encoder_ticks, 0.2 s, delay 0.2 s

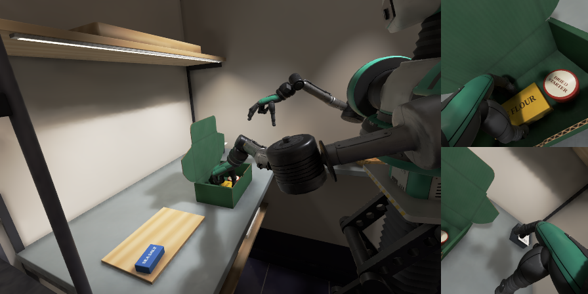R joints -16 64 36 135 53 -77 35, 421 -372 254, 23 -3 -97, 96 -13 24, 96, tips 15 -12 123, 23 106 124, 6 106 125, -10 40 66, -21 39 60. L joints 72 2 -90 68 37 -65 69, 547 -115 30, 0 0 -100, -99 14 0, 57, tips 15 -10 124, 24 -82 125, 6 -82 126, -10 -42 56, -22 -41 51. Torso joints 356. Base. Camera 315 600 441, 30 -91 -30, -95 -29 -8
1869,2781,2456,3580,2653,1177,2442,96,15,-12,123,23,106,124,6,106,125,-10,40,66,-21,39,60,2865,2073,1026,2823,2472,1306,2833,57,15,-10,124,24,-82,125,6,-82,126,-10,-42,56,-22,-41,51,356,0,0,2048

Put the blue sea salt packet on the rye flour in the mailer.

1871,2782,2457,3580,2655,1176,2442,96,15,-12,123,23,106,124,5,106,125,-10,41,66,-21,38,60,2937,2106,1073,2902,2534,1222,2808,70,15,-4,124,24,-89,125,6,-89,126,-10,-40,62,-21,-40,58,355,0,0,2048
